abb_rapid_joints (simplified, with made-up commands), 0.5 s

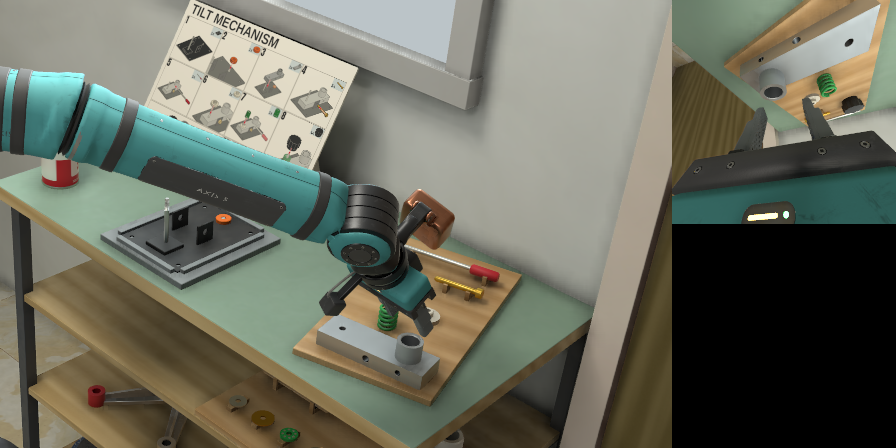R joints 50 -8 118 28 46 -53, 496 -402 99, 54 -11 -84, 22 98 1, 50. Camera -688 -955 962, 75 44 -49, 55 -83 10
MoveAbsJ [50.1,-8.3,118.5,28.3,46.3,-53.0], v10, fine, tool0;
g_MoveTo 50.4;

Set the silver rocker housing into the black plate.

MoveAbsJ [51.0,-7.7,118.7,28.5,45.2,-53.5], v30, fine, tool0;
